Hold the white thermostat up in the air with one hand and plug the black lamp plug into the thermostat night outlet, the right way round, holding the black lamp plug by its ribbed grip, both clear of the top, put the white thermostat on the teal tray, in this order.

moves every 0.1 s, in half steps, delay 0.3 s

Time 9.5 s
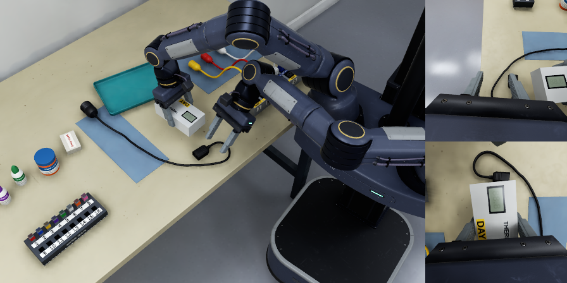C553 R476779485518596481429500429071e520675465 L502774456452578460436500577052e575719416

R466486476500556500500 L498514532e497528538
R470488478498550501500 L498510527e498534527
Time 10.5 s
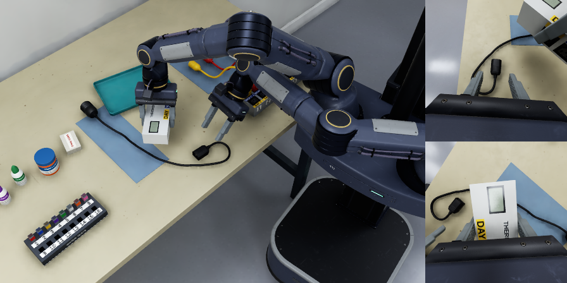C553 R461775475498596474400500506071e521678458 L499782472452579460436500577052e574730433

hold
L499510496
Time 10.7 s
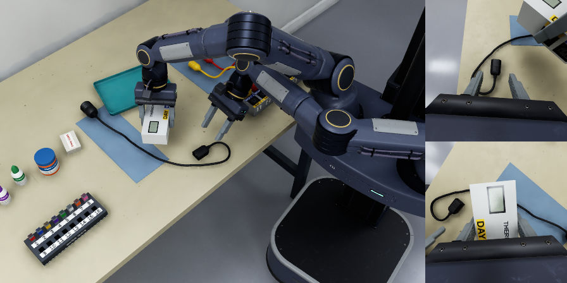C553 R460775475498596474400500506071e521678458 L499781472453579460436500577052e574730433

L494524492498500501500
L489540489498500504500
L486550486498500504500
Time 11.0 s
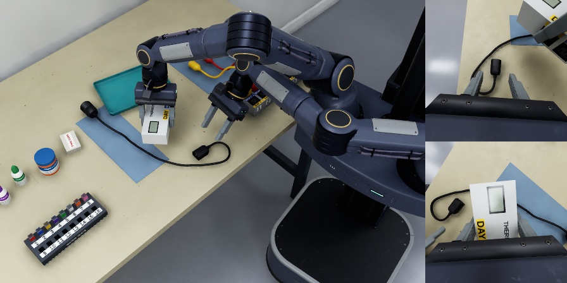C553 R460775475498596474400500506071e521678458 L499781472453579460436500577052e574730433

L488548484
L489540489498500501500
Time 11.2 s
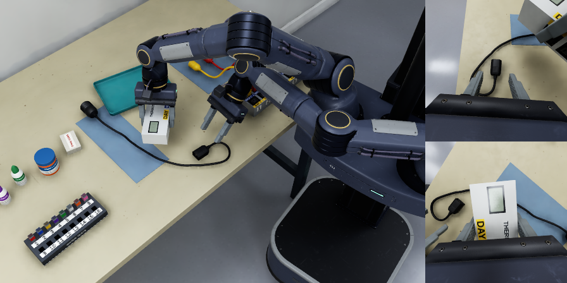C553 R461775475498596474400500506071e521678458 L498784471453578460436501577052e574731433

L494524492
L498512497
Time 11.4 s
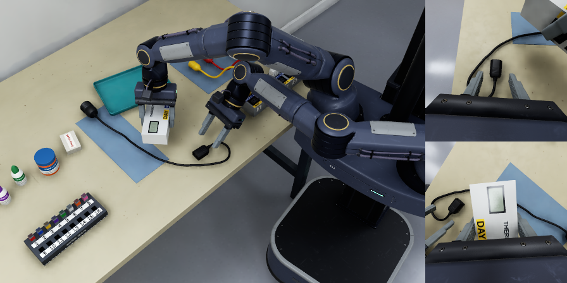C553 R460775475498596474400500506071e521678458 L496790470451577459436500577052e574734433

L500504497
hold
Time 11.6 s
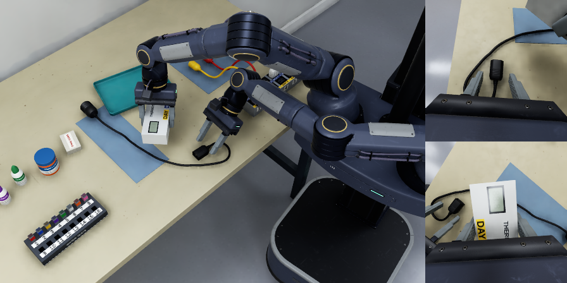C553 R460775475498596474400500506071e521678458 L494794468451577459436500577052e574737434

L503498500
L503498500501500502460
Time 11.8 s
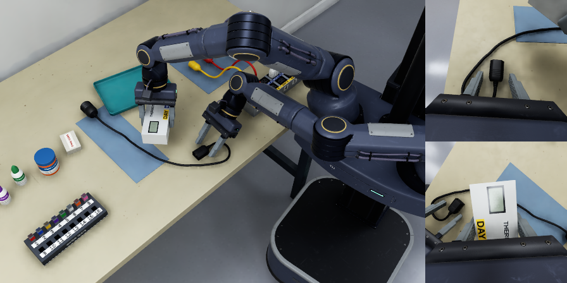C553 R460775475498596474400500506071e521678458 L494796468451577459436500577052e574738434

L503498500501500502460
L503498500498500501460
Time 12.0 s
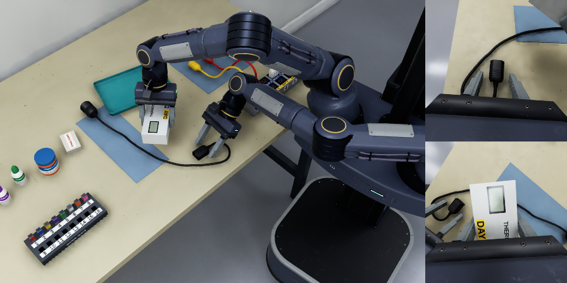C553 R460775475498596474400500506071e521678458 L494797467451577459436500577052e574738434

hold
L503498500500500500460
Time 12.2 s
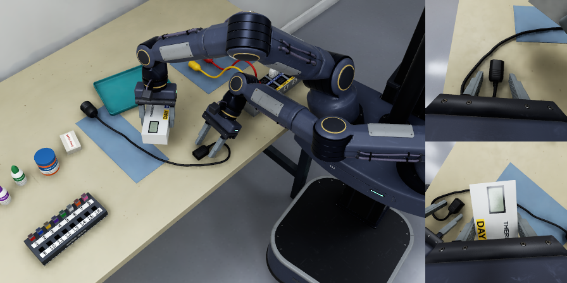C553 R460775475498596474400500506071e521678458 L494797468451577459436500577052e574738434

hold
hold
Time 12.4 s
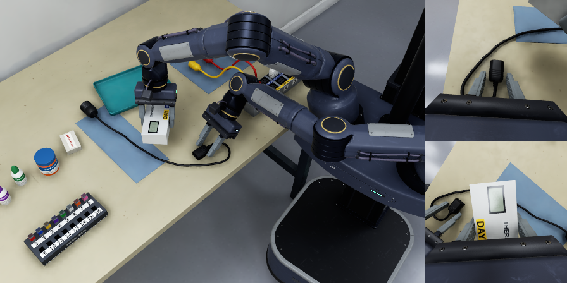C553 R460775475498596474400500506071e521678458 L494797468451577459436500577034e574738434

hold
hold
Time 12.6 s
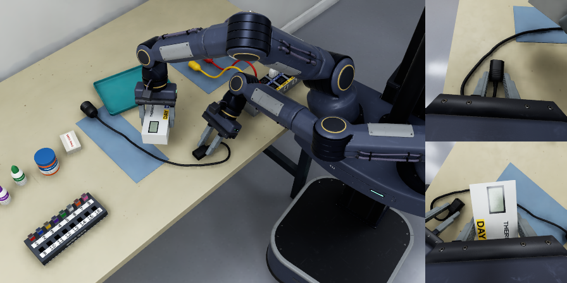C553 R460775475498596474400500506071e521678458 L494797468451577459436500577029e574738434

hold
R505496496500502500500 L503488500500504500500
R509498493 L503476500500510500500
R514498486500502500500 L502464503500518500500
R521498481500504500500 L502452506500530500500
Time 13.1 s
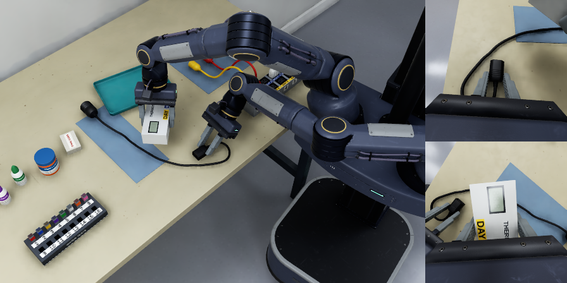C553 R460775475498596474400500506071e521678458 L494797468451577459436500577029e574738434

R526498475501504502500e521494481 L502448506500542500500
R529500469501504502500 L503450508500550500500
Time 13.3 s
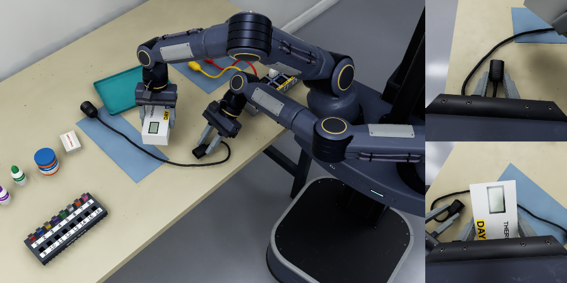C553 R461775474498596474400500507071e521677458 L494794468449577461439500579029e574737432

R530500466500506500500 L505454509500554500500
R529500469500506500500 L505456509500558500500
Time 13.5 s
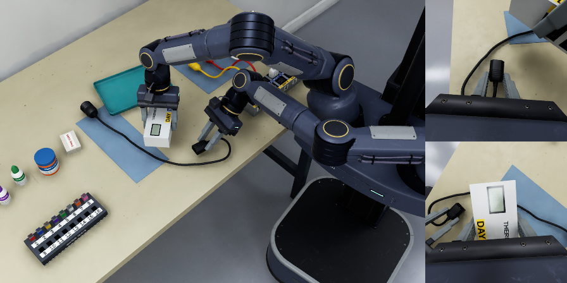C553 R463776472498596474400500508071e523676457 L494789468445577466448500585029e573734427

R527500473 L505462509500554500500
R521498478501504502500 L505468509501546502500
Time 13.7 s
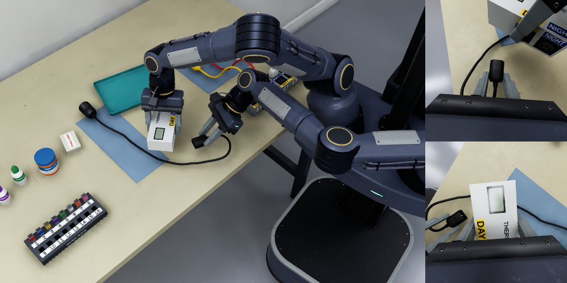C553 R467776468497597474401499510071e527674453 L494783469439577480469500595029e574730415

R514498486 L506476508501534502500
R511498491500502500500 L505484503500520500500
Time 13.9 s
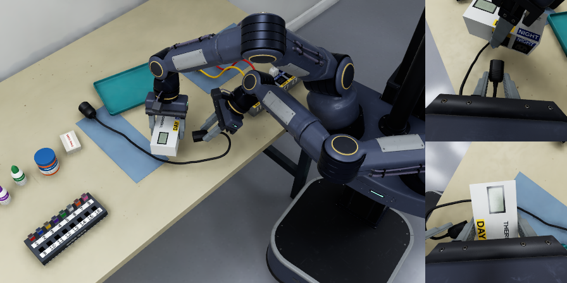C553 R470777464496597474401499512071e530673452 L494778470436577494491501600029e575728408

L502492503500510500500e501506494
Le500510497
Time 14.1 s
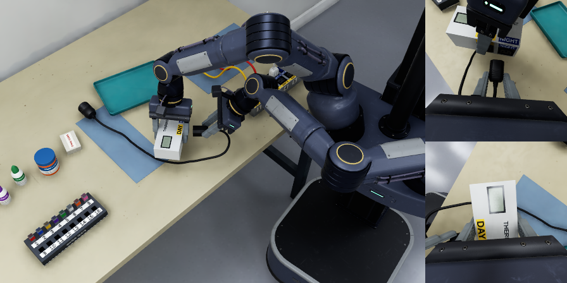C553 R471777462495597475401499514071e531673451 L494776471436577502504500600029e576728405

hold
hold
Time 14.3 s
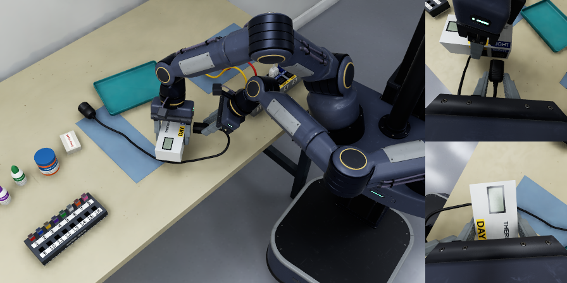C553 R472777461495597475401499515071e532672451 L495774472436577508513500599029e577728402

L498498501
L491500502501500502500
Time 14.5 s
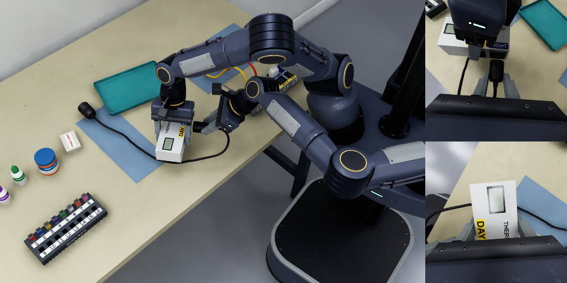C553 R472777461495597475401499515071e532672451 L494774472436577509514500599029e577728402

L490500503
L490498503
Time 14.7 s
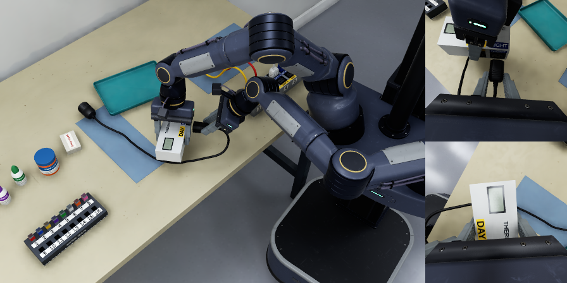C553 R472777461495597475401499515071e532672451 L494774472436577509514500599029e576728402

L491496502
L491496502
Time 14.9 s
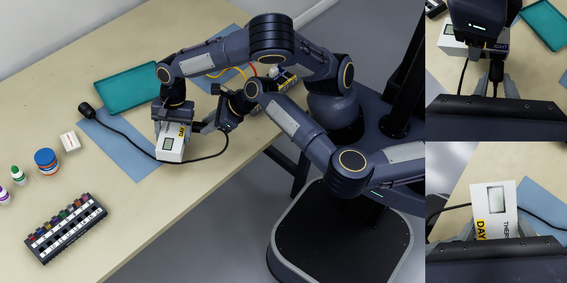C553 R472777461495597475401499515071e532672451 L493775472436576509514500599029e576729403

L494496502
R504496499 L494498502
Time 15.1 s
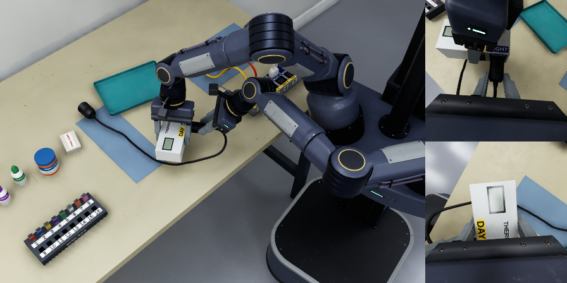C553 R472777461495597475401499515071e532672451 L492775472436576509514500599029e576729404

hold
hold
